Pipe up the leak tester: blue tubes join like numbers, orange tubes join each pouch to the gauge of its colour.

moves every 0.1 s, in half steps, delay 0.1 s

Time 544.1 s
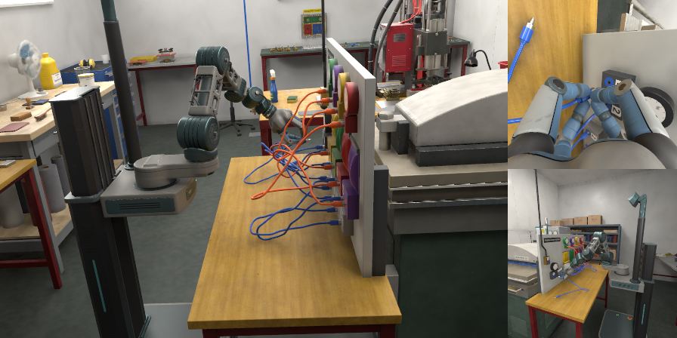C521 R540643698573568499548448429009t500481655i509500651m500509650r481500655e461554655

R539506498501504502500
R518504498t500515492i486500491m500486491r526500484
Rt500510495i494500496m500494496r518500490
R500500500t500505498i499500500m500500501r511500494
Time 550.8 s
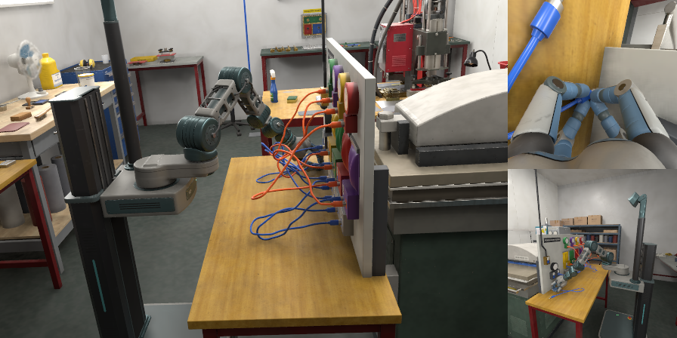C521 R556674703572569511558449437008t500481655i509500651m500508651r482500656e478574666

Rt500513494i491500494m500490494r521499487
R497498499t500512494m500491494
R483494499t500512495i492500495m500492495r519499489
R467486502500502500500t500511495m500493495r519499489
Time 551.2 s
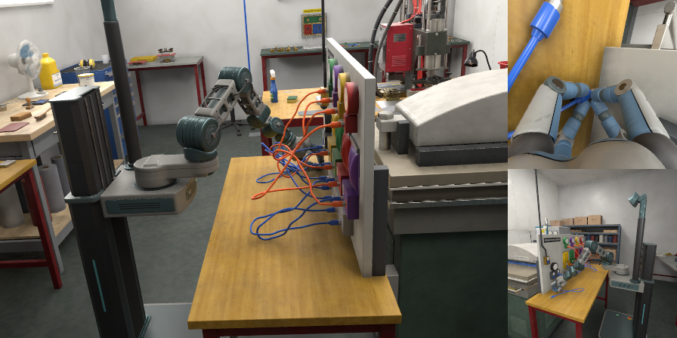C521 R556674703572569511558449437010t500480656i510500651m500509651r481500656e477574666

R448468508500506500500i493500496m500493496r518499490
R435450514500512500500t500511495i494500496m500494496r517499490
R437428520500516500500t500512494i492500495m500492495r519499489
R449414518497518499500t500515493i488500493m500488492r523499486
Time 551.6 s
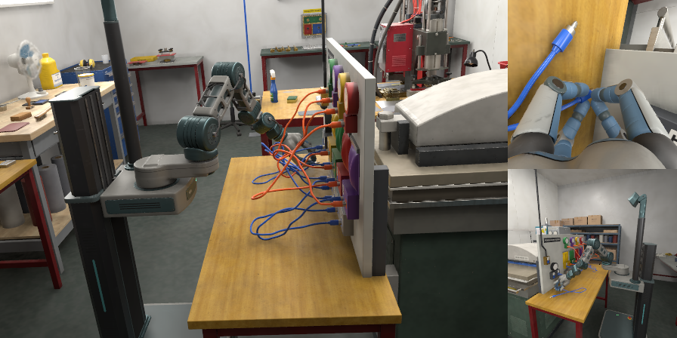C521 R546668704572569508556449434011t500479656i510500651m500510651r481500656e470568667

R471406494497518499500t500517491i484500490m500484489r527499483
R492410473500516500500t500520489i481500487m500481487r530499480
R522432462500512500500t500522487i478500484m500478484r533499477
R541460464t500524485i476500481m500476481r536499473
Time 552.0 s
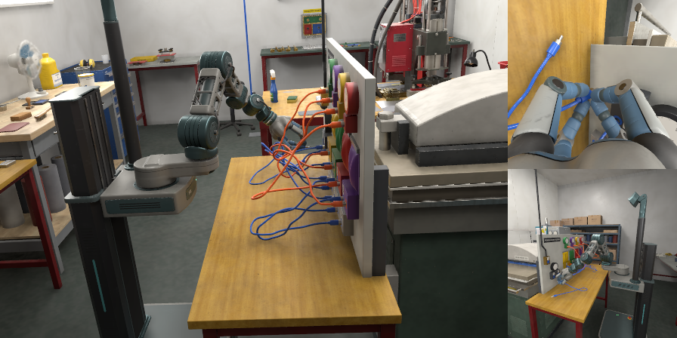C521 R539649704573568499547448429010t500480656i509500651m500509651r481500656e462558663

R545484476t500524486r536499473
R533494485500502500500t500519490i482500487m500482487r530499480
R517498495t500513494i489500493m500489493r522499487
Rt500508497i496500498m500496498r515498492
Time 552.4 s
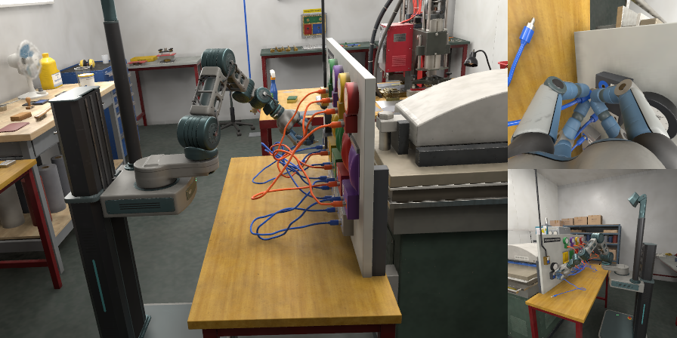C521 R547644698573568497545448427009t500480655i509500651m500508651r482500655e465557659

Rr515498492
Rt500510496r515498492
Rr515498492
R500500500r515498492
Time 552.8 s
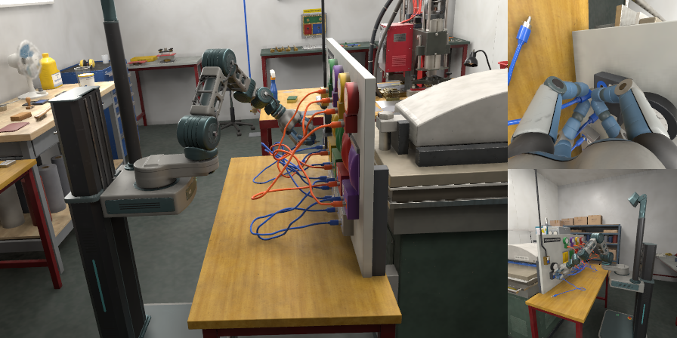C521 R547644698573568497545448427012t500479656i510500652m500510652r481500655e465557659

R504500501500502500500t500511495r515498492
R510502499r515498492
R510502499500502500500r515498492
R510500499r515498492
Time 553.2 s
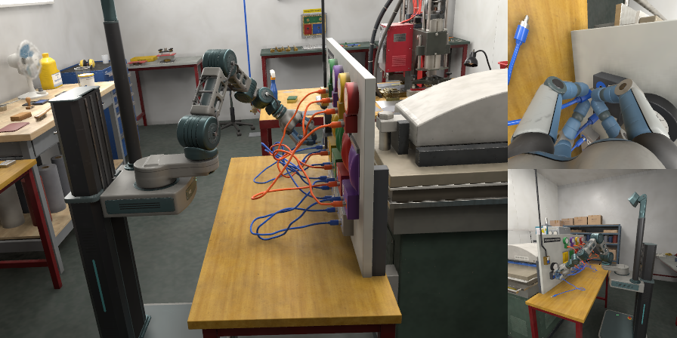C521 R549644698573568496544448427012t500479656i510500652m500510652r481500655e466557660

R510500499r515497492
R511500501r515497492
R510498499r515497493
R508498500r515497493
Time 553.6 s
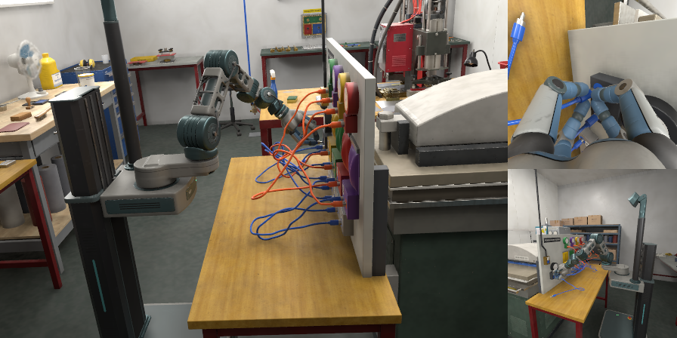C521 R551644698573568496544448427012t500479656i510500652m500510652r481500655e467558660

R508500500r515497492
R510500499t501512494i492500495m500492495r517497490
Rt501515492i489500492m500489492r521497487
Rt501517491i485500490m500485490r525497485
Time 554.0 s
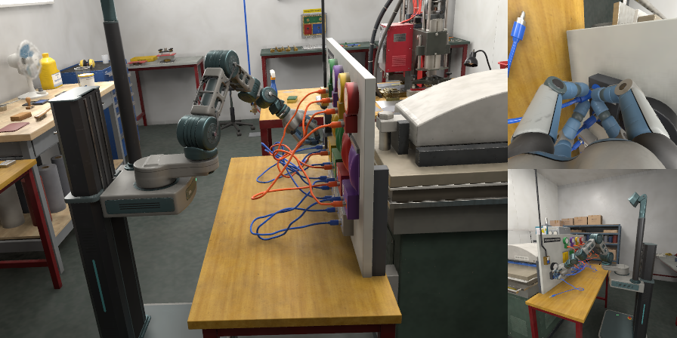C521 R552644698573568496544448427011t500479656i510500651m500510652r481500655e468558660

Rt501520489i482500488m500482487r529497482
Rt501522487i479500485m500479484r532497478
Rt501524485i476500482m500476481r535497475
R508498498r535497475
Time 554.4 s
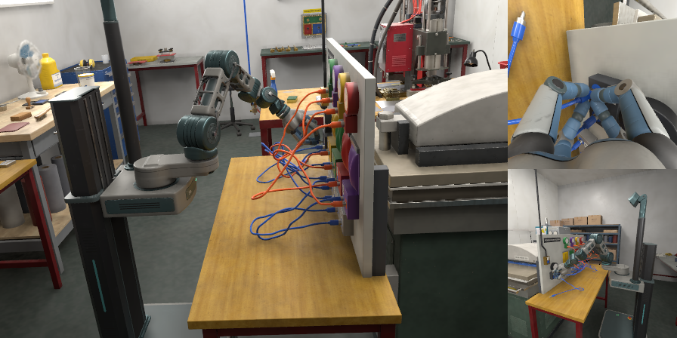C521 R552644698573569496544448427009t500480655i509500651m500508651r482500655e468558660

R510496497t501523486r534497475
R511496496t501523486r534497475
R514498498t501523486r534497475
R512498498t501523486r534497475
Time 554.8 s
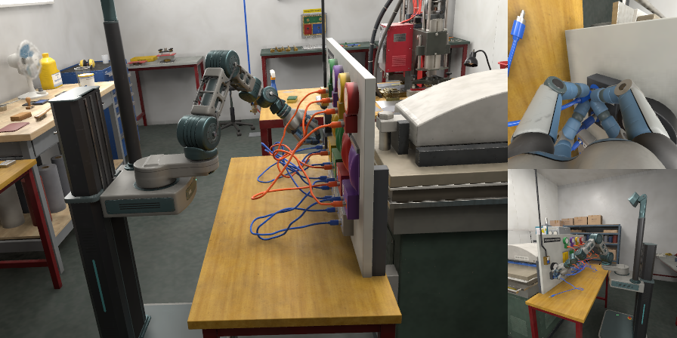C521 R553644698573569496545448427009t500480655i509500650m500508650r482500655e468558660

R514498498t501523486r534497476
Rt501523486r534497476
Rt501523486r534497476
Rt501523486r534497476
Rt501523486r534496476
Rt501527482i472500476m500472476r539497469
R510498497t501530479i468500471m500468471r543497464
